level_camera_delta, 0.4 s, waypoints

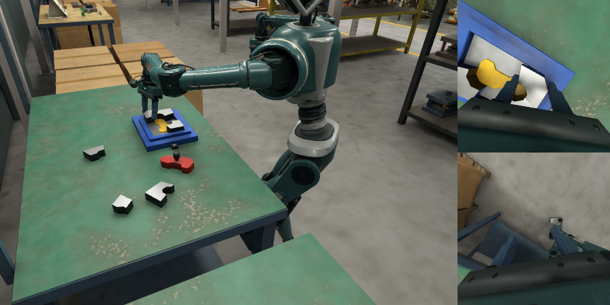R 169 494 1644, 1 100 1, 97 0 -26, 70. L -316 572 1188, -11 98 -14, -69 2 72, 59. Base. Camera 632, 1 54 84, 100 -1 0

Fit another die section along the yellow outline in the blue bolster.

R500500500 L500507500500500500490 B500500500
